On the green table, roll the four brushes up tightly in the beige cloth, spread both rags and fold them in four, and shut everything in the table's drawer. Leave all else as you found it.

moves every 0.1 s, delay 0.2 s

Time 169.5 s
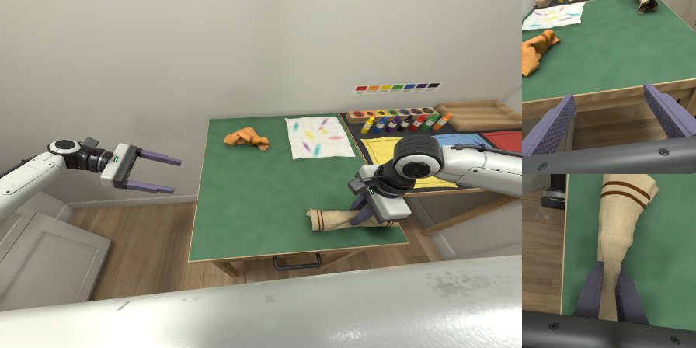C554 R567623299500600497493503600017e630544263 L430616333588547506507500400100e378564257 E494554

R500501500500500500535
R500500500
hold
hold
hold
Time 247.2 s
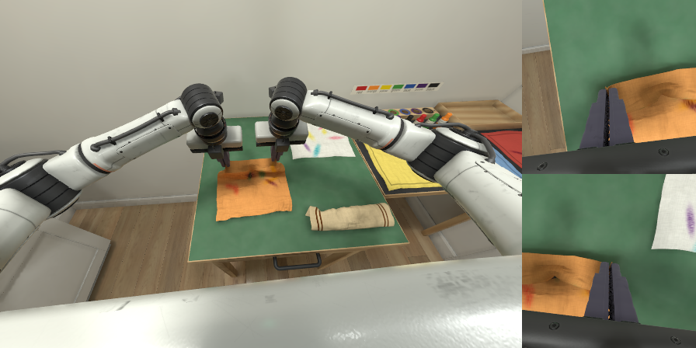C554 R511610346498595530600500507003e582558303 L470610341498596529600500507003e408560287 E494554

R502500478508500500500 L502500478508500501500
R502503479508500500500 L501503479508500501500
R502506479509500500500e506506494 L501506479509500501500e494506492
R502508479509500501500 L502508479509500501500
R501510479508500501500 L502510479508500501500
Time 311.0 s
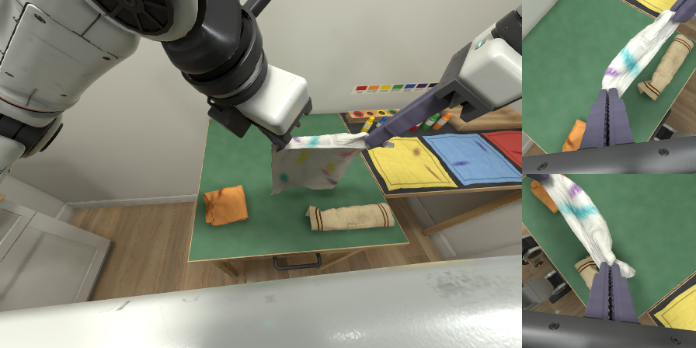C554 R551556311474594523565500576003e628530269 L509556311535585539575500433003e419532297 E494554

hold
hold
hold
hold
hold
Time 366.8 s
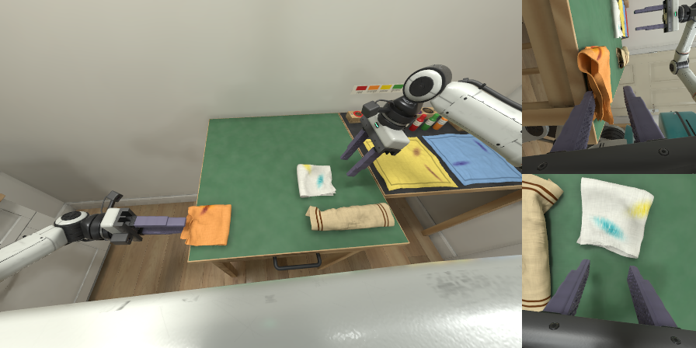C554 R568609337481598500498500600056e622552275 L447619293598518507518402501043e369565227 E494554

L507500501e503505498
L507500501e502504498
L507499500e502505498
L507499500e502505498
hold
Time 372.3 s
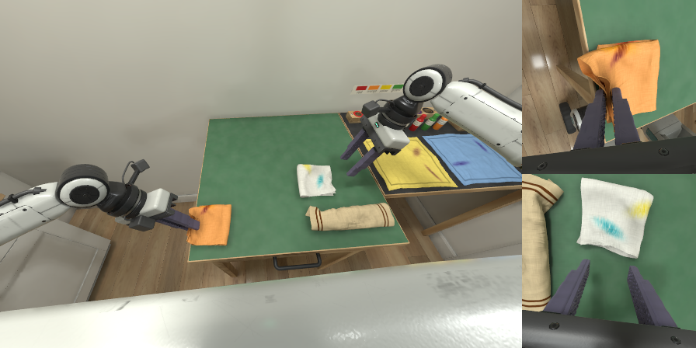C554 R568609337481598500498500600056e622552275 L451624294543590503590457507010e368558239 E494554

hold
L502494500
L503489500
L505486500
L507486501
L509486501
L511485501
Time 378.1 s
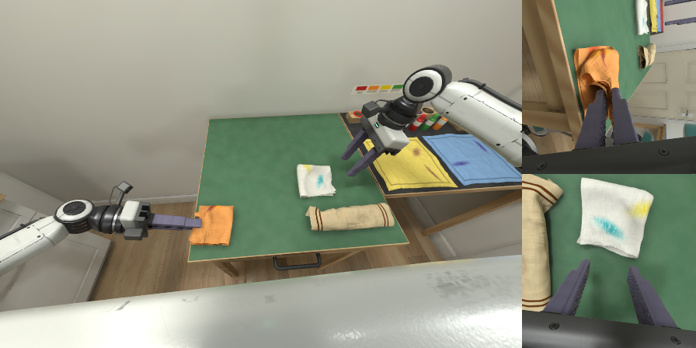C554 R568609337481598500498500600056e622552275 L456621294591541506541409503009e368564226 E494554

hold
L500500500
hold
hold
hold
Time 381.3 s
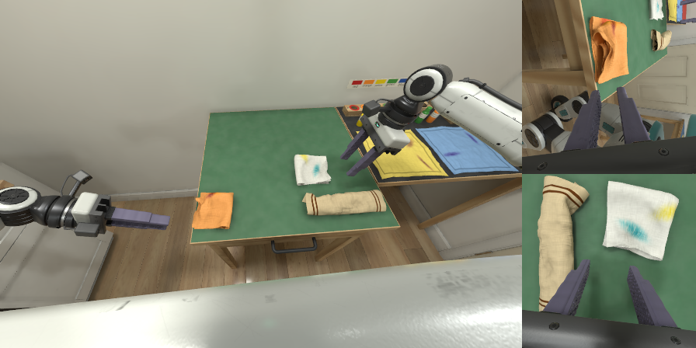C554 R568609337480598499498500600056e622552277 L436614292584554506554416504024e363546224 E494554

B437500500
B438500500
B442500500
B447500500
B455500500
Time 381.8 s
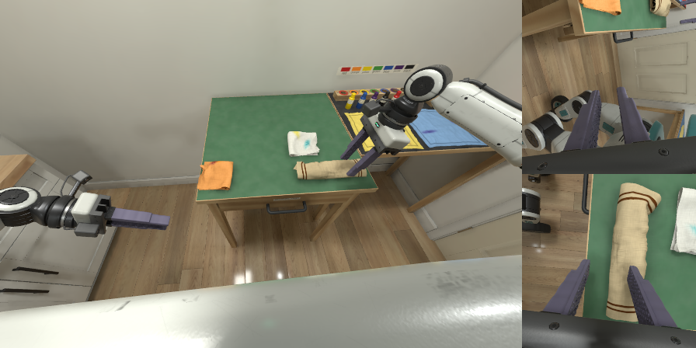C554 R568609337480598500498500600056e622552275 L436614292584554507554416504024e363546222 E494554

B465500500
B476500500
B488500500
hold
hold
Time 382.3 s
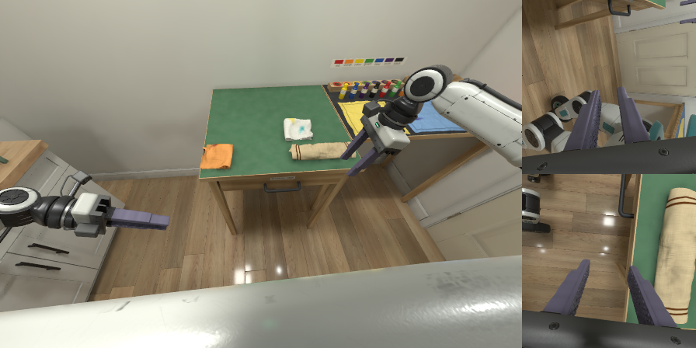C554 R568608337480598500498499600056e622552275 L436614293584554507554416504024e363546222 E494554

hold
hold
hold
hold
R480508495504500499496
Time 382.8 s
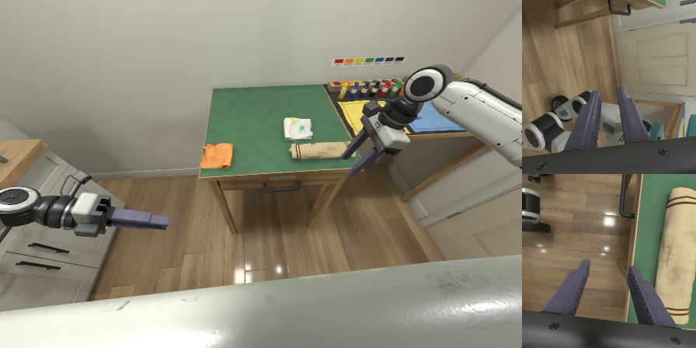C554 R568609337480598500498500600056e622552275 L436614292584554506554416504024e363546222 E494554

R460516490509500497500
R453518488511499496500
R455517490511499497496
R459517492510500497500
R463517493510500497496
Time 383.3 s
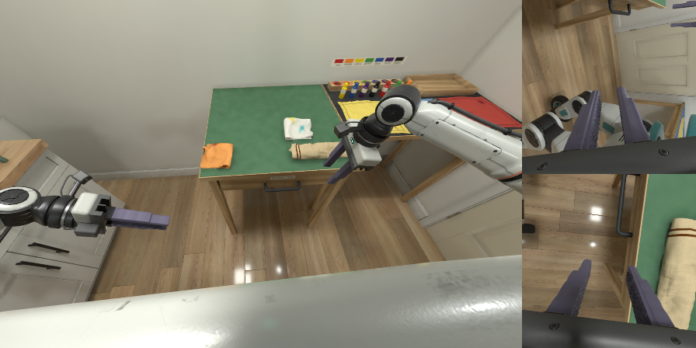C554 R552615333484598512497487599047e620556276 L436614292584554506554416504024e363546222 E494554

R467517494510499497500
R471517495510499497496
R477517497511499497500
R481516498510500497496
R485515499506500498500
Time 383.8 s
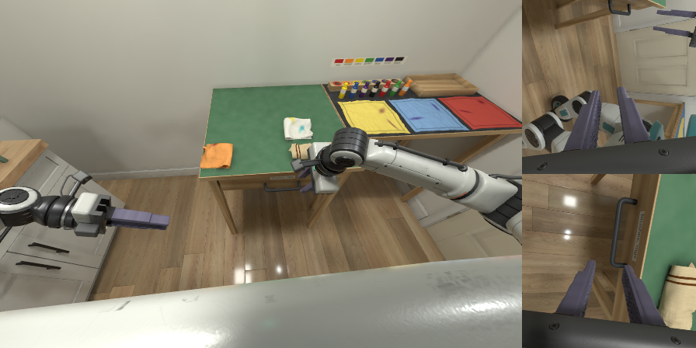C554 R532626330491594533494466594040e609568281 L436614292584554506554416504024e363546222 E494554

R488515501503500499496
R491516503502500499500
R491516504502500499495
R491515505501501499500
R492515506501501499500
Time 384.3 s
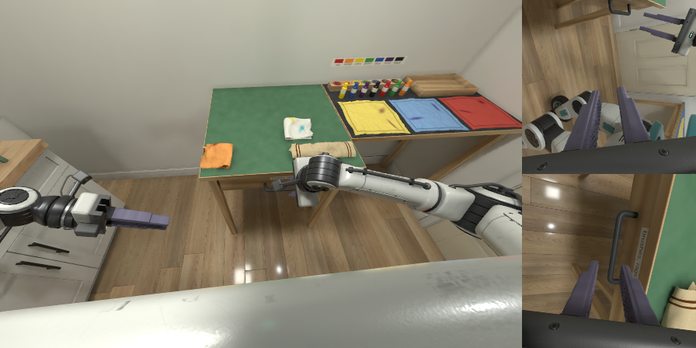C554 R525634331494591541493459591027e602575283 L436614292584554506554416504024e363546222 E494554

R494515508
R495515509501500499500
R496514511502500499500
R497513511502501499500
R498508507
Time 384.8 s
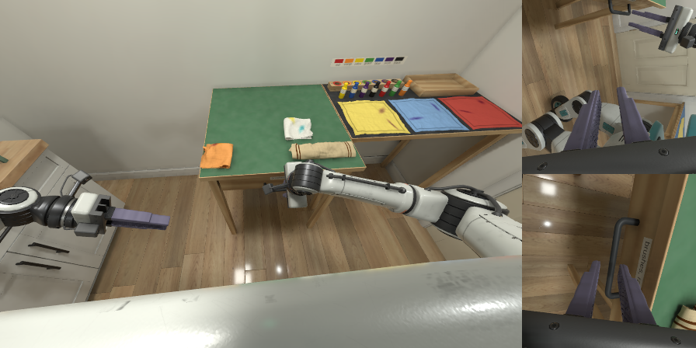C554 R522642335496591542493458590027e597578283 L436614292584554506554416504024e363546222 E494554

hold
hold
hold
R500506503
R500512506
R500514506
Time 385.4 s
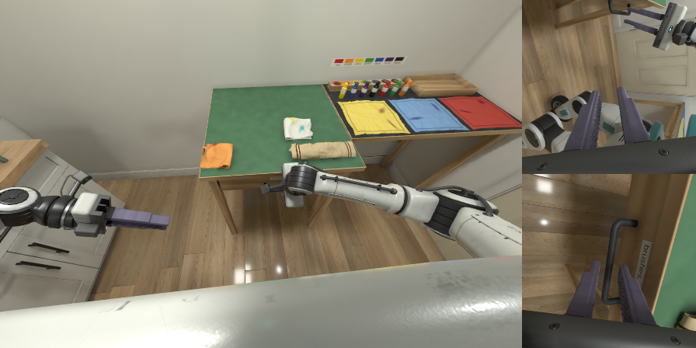C554 R521645337497590543494457590027e594580284 L436614292584554506554416504024e363546222 E494554

R499514506
R499514506
R500513506
R500508504
hold
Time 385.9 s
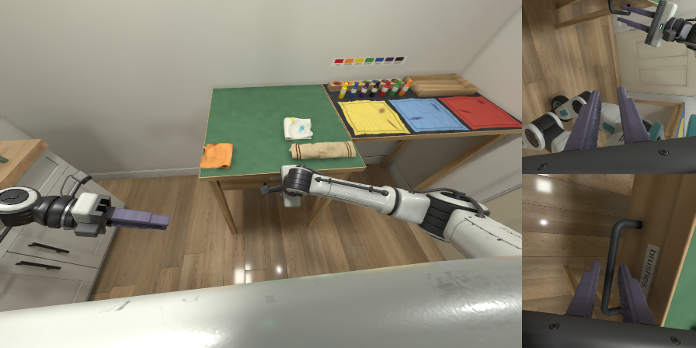C554 R521653341497590543494457590027e592582283 L436614292584554506554416504024e363546222 E494554

hold
hold
R500500500500500500495
hold
R500500500500500500495
R500500500500500500495
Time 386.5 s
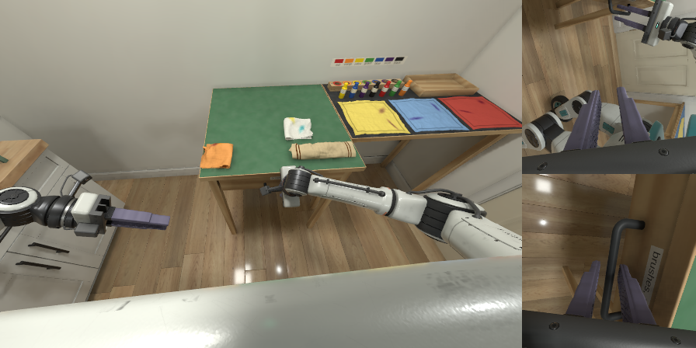C554 R521654341497590543494457590023e592582283 L436614292584554506554416504024e363546222 E494554

R500500500500500500495
R500500500500500500495
R500500500500500500495
R500500499500500500495
hold
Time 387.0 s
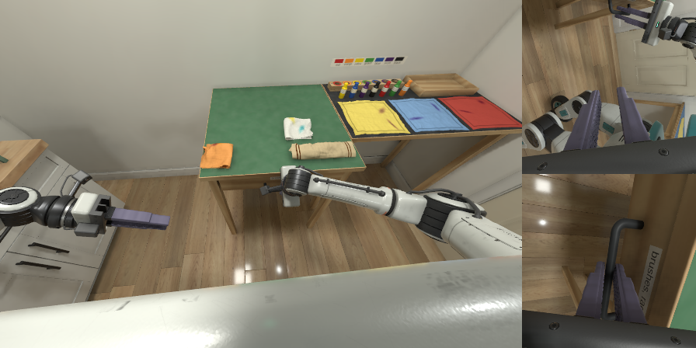C554 R521654342497590544494456590012e592582283 L436614292584554506554416504024e363546222 E494554

hold
R500501498499500500496
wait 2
R500501496
R500501493
R500501490
R501501486
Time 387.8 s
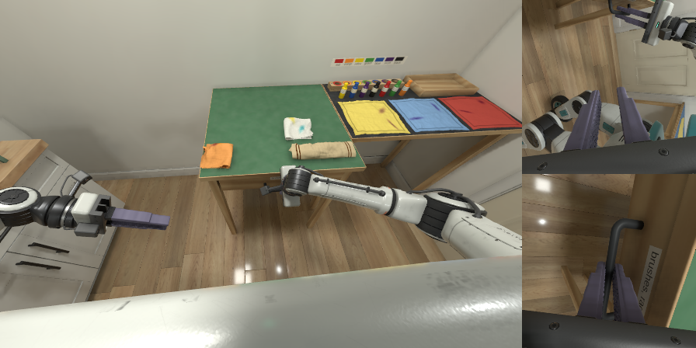C554 R521654342497590544493456590012e592582283 L436614292584554506554416504024e363546221 E494554

R501501484e504499498
R501501482498501500500
R501501481497501500500
R501501479
R501501477497501500500
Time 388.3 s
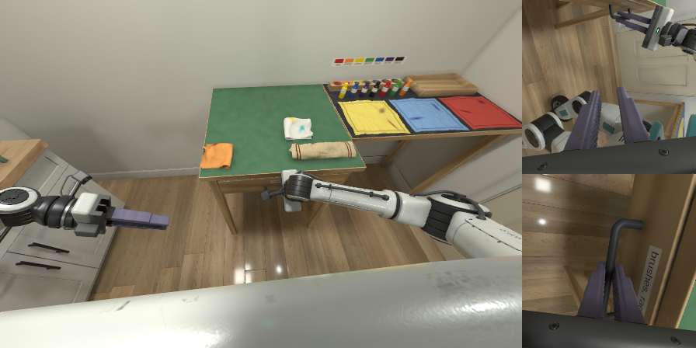C554 R522654336497590544493456590012e594582282 L436614292584554506554416504024e363546221 E494554

R501501477
R501501483497501500500
hold
hold
hold
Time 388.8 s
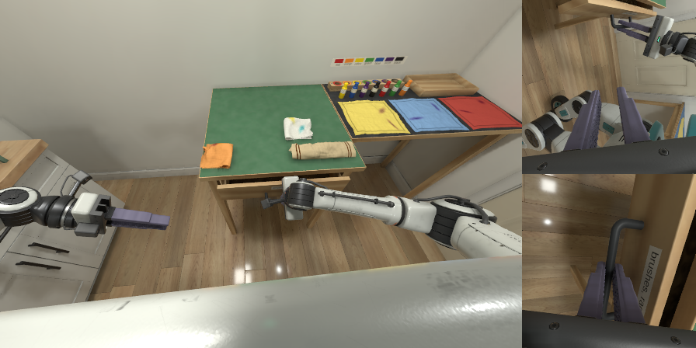C554 R522654330497591542493458590012e595583280 L436614292584554506554416504024e363546221 E494554

R501501482497501500500
R502501471496501500500
R502501465496501500500
R502501466496501500500
R502501466495501500500
R502501466495500501500
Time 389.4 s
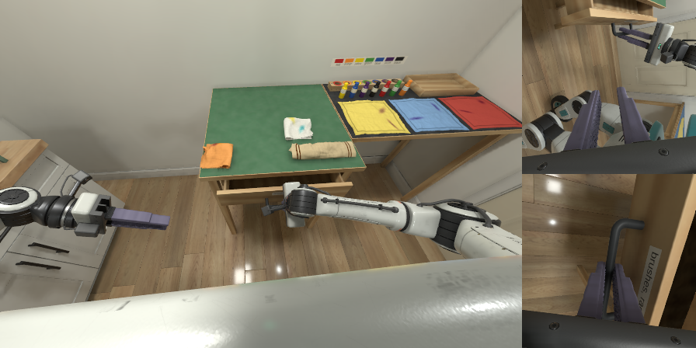C554 R523654323498592540493460591012e597583278 L436614292584554506554416504024e363546221 E494554

R502501465495500501500
R502501465495501500500
R502501466495501500500
R502501466495501500500
R502501465495501500500
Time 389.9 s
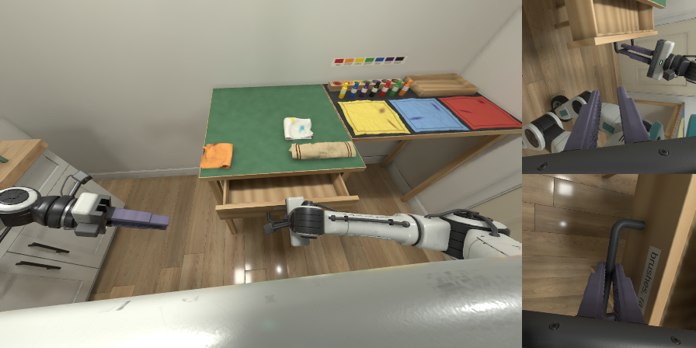C554 R524654306498594535493465593012e600585273 L436614292584554506554416504024e363546221 E494554

R502501467495501500500e503502494
R501501477
hold
hold
R500501484496500501500
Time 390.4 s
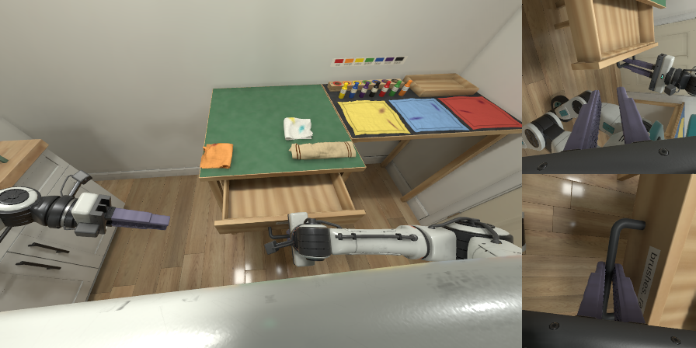C554 R525654295498595531493469595012e601586271 L436614292584554506554416504024e363546222 E494554

R501501475495500501500
R501501470494501500500
R501501472494501500500
R500501481
hold
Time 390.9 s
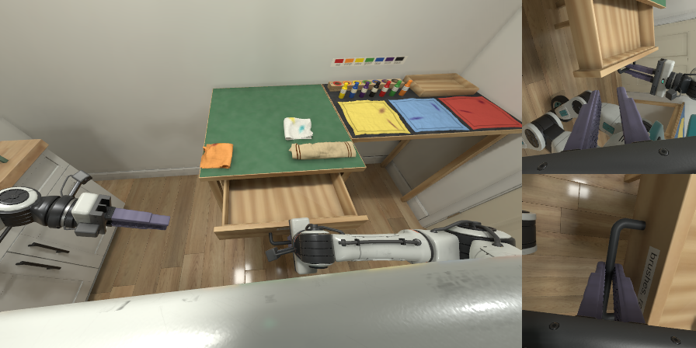C554 R525654289499596528492472596012e601587269 L436614292584554506554416504024e363546222 E494554

R499501492
hold
R499501491497501501500
R500502485496501501500
R500502478494501501500
R501502474493500500500
R501502475494500500500
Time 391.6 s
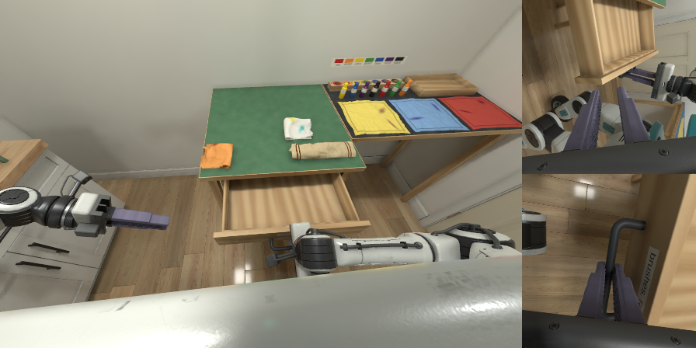C554 R525654284499597524493476597012e601588267 L436614292584554506554416504024e363546221 E494554

R500502481
hold
R499502491497501501500
hold
R499502491
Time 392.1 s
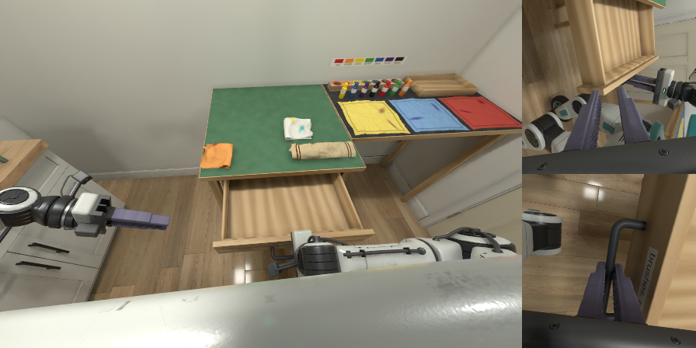C554 R526654279499598520492480598012e602588266 L436614292584554506554416504024e363546221 E494554

R500502486496501501500
R500502480495501500500
R500502477495501500500
R500502478495501501500
R500502483
hold
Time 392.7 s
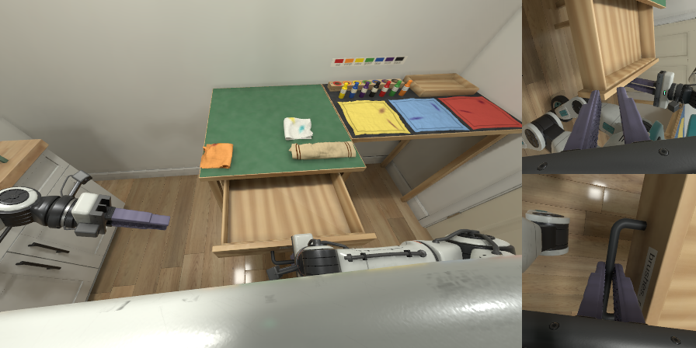C554 R526654274500598517492483598012e602589265 L436614292584554506554416504024e363546222 E494554

hold
hold
R499502493497501500510
R499502494497501500509
R499502495497501501500
R499502496
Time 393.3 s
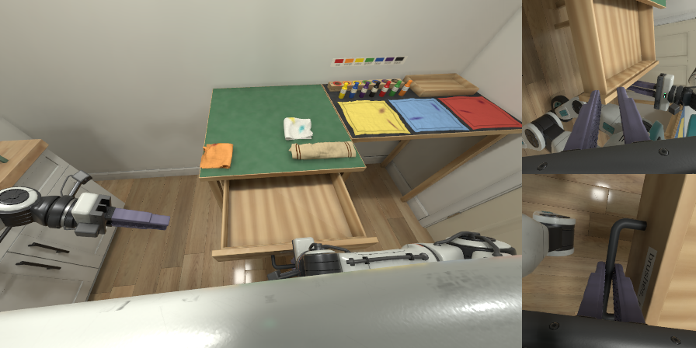C554 R526654272500599516492484598012e601589265 L436614292584554506554416504024e363546222 E494554

R500501502
R500500502499500500500
R500500502
hold
R500500500
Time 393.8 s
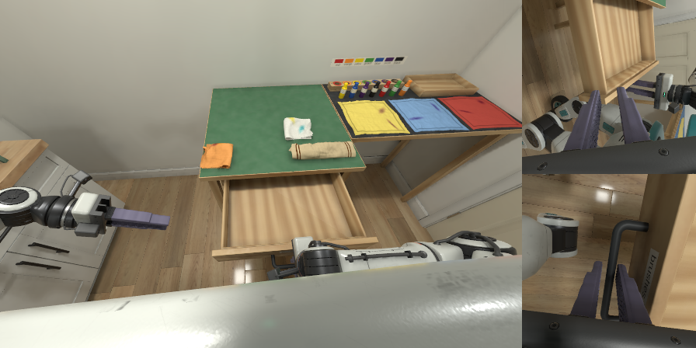C554 R526654272499599513493487599021e602589265 L436614292584554506554416504024e363546222 E494554

hold
R500499499
R500493498499500500500
R500485498497500500500
R500480499497500500500
R500479499497500499500
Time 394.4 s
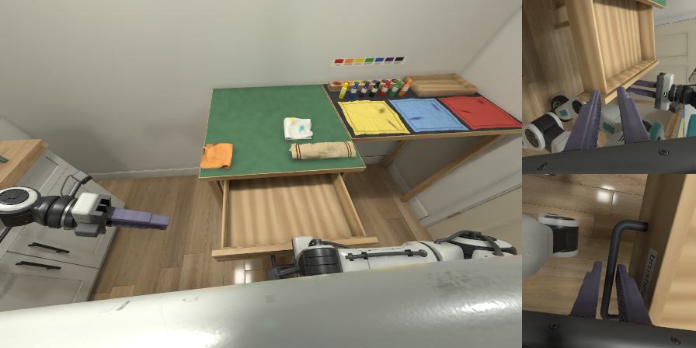C554 R526652271499599511493489599021e602588266 L436614292584554506554416504024e363546222 E494554

R499476500495500499500
R498474500493500499500
R497471502492500500500e492491521
R497471502492500500500e492485527
R498481501495500499500e494489519
